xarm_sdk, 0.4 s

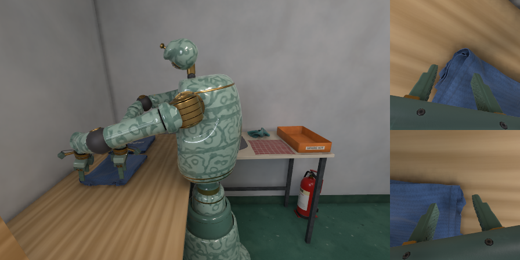R 432 68 876, 12 -11 -99, -23 96 -13, 55. L 632 81 872, 27 -17 -95, 23 -94 24, 56. Base. Camera -29 863 1357, 10 -95 -31, -100 -9 -4
right.set_servo_cartesian([431.7, 67.6, 875.7, -172.4, 5.4, -165.7])
right.set_gripper_position(428)
left.set_servo_cartesian([632.3, 80.9, 871.6, 165.8, -12.3, 16.8])
left.set_gripper_position(430)
base.move(0.0, 0.0, 0.0)

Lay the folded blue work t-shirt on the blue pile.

right.set_servo_cartesian([436.3, 71.4, 868.4, -169.8, 6.2, -175.6])
left.set_servo_cartesian([624.9, 81.3, 865.0, 169.9, -14.0, 6.4])
